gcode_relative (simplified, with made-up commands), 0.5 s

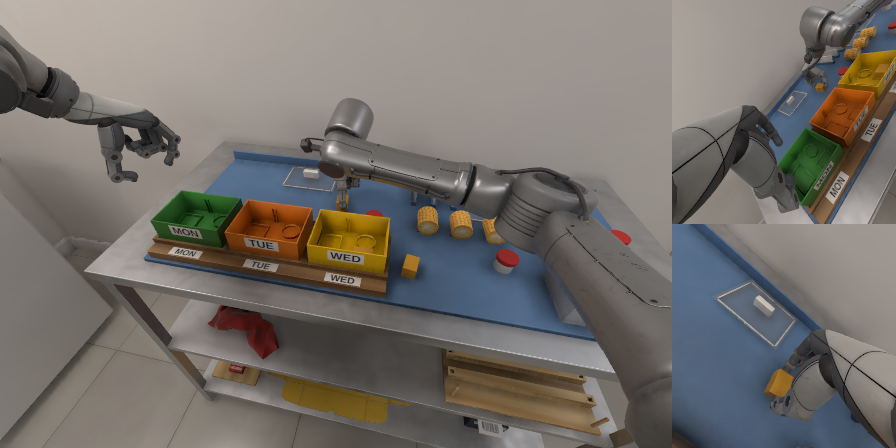R 731 -17 37, -20 2 -98, 97 -11 -21, 21, tips 14 25 134, 16 76 135, 7 48 73, -11 43 65. L 585 326 210, 0 0 -100, -82 58 0, 30, tips 14 -19 122, 17 -83 124, 7 -47 80, -11 -44 71. Base. Head 0 42. Camera 139 2 487, 74 0 -67, 0 -100 0

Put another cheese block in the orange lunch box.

T1 G91 G1 X-11.5 Y8.5 Z56.6 A0.0 B0.0 C1.7 S6.0
T1 M100 (middle) 0.1 0.6 -4.9
T1 M100 (ring) 0.0 1.2 -3.0
T2 G91 G1 X0.0 Y0.0 Z0.0 A0.0 B0.0 C0.0 S30.1
